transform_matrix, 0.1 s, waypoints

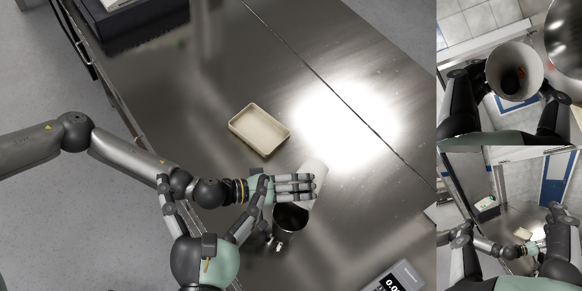R 509 -54 560, 60 79 -7, 79 -61 -3, 126, tips 0 -75 145, 23 74 147, 0 74 147, -23 74 147. L 767 -45 227, 90 -42 -16, 3 41 -91, 63, tips 0 46 145, 23 -33 146, 0 -35 147, -23 -31 147. Camera 402 -251 1069, 26 43 -86, 84 -54 -1
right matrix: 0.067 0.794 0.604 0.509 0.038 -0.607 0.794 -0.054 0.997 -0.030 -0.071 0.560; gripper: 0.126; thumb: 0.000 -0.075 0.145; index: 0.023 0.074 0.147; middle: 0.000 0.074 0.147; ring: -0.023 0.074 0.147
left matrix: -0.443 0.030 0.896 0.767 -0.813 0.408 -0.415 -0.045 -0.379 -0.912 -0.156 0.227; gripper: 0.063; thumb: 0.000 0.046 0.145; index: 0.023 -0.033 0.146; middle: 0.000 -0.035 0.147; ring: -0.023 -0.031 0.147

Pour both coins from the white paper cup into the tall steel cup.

right matrix: 0.066 0.794 0.604 0.509 0.039 -0.607 0.794 -0.054 0.997 -0.029 -0.071 0.560
left matrix: -0.399 0.161 0.903 0.758 -0.720 0.555 -0.417 -0.053 -0.568 -0.816 -0.106 0.230; gripper: 0.048; thumb: 0.000 0.042 0.145; index: 0.023 -0.030 0.146; middle: 0.000 -0.032 0.146; ring: -0.023 -0.030 0.146
